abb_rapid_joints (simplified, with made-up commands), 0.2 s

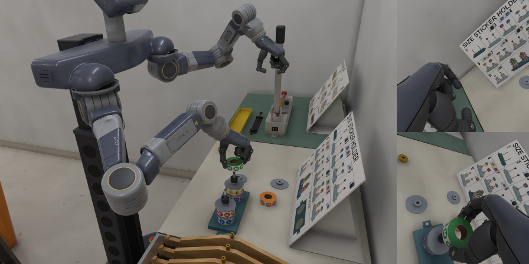R joints 42 70 -82 114 59 -71 25, 438 -49 161, 1 0 -100, 72 70 0, 49, tips 15 13 124, 24 76 125, 6 77 125, -10 42 56, -22 42 51. L joints 53 92 -49 97 74 -100 30, 505 250 369, 0 0 -100, -99 11 0, 23, tips 17 -21 107, 17 -74 108, 6 -43 74, -10 -40 66, -22 -39 59. Torso joints 590. Base. Camera 637 -874 697, -32 83 -45, 94 34 -5
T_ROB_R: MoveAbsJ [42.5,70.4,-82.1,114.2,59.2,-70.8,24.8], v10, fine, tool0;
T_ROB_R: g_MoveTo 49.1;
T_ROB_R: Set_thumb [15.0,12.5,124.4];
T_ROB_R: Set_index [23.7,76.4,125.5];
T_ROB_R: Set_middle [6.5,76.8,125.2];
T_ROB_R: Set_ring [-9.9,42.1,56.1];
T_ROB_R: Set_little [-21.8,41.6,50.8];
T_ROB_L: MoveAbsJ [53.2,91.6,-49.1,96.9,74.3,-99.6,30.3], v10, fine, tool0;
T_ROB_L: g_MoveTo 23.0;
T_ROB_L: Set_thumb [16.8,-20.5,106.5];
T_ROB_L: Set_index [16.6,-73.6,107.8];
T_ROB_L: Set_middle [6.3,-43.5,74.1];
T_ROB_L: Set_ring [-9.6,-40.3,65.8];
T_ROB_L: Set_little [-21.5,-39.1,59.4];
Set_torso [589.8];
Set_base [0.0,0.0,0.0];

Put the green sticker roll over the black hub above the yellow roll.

T_ROB_R: MoveAbsJ [42.6,69.1,-83.3,113.7,58.0,-69.9,24.5], v30, fine, tool0;
T_ROB_R: g_MoveTo 34.2;
T_ROB_R: Set_thumb [16.1,30.6,122.2];
T_ROB_R: Set_index [22.7,67.1,124.2];
T_ROB_R: Set_middle [6.3,68.0,123.1];
T_ROB_R: Set_ring [-10.4,41.6,56.7];
T_ROB_R: Set_little [-21.3,41.2,51.1];
T_ROB_L: MoveAbsJ [53.2,91.6,-49.1,96.9,74.2,-99.6,30.3], v10, fine, tool0;
T_ROB_L: g_MoveTo 23.1;
T_ROB_L: Set_index [16.5,-74.3,107.5];
T_ROB_L: Set_middle [6.3,-43.5,73.8];
T_ROB_L: Set_ring [-9.7,-40.5,65.1];
T_ROB_L: Set_little [-21.1,-39.1,58.8];
Set_base [-0.2,0.2,0.0];
